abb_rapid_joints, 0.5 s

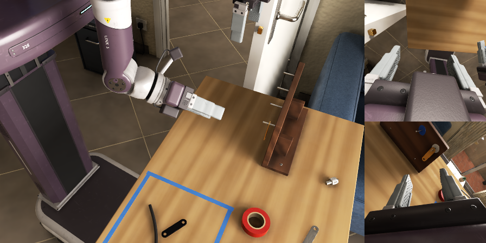R joints -39 48 48 86 12 -66 131, 472 90 162, 80 41 -44, 59 -42 69, 55. L joints 15 32 13 102 0 34 -15, 447 293 270, 0 0 -100, 0 -100 0, 94. Torso joints 873. Base. Camera 674 -374 702, -34 56 -75, 85 53 1
T_ROB_R: MoveAbsJ [-39.0,47.8,48.0,86.2,11.9,-65.9,130.7], vmax, fine, tool0;
T_ROB_R: g_MoveTo 55.0;
T_ROB_L: MoveAbsJ [15.0,31.7,12.7,101.9,0.0,33.6,-15.0], vmax, fine, tool0;
T_ROB_L: g_MoveTo 94.0;
Set_torso [873.4];
Set_base [0.0,0.0,0.0];

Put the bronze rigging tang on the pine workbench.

T_ROB_R: MoveAbsJ [-51.1,80.8,39.8,49.5,41.4,-78.7,162.0], vmax, fine, tool0;
T_ROB_L: MoveAbsJ [15.0,31.8,12.7,101.9,0.0,33.6,-14.9], vmax, fine, tool0;
Set_base [0.0,-0.1,0.0];
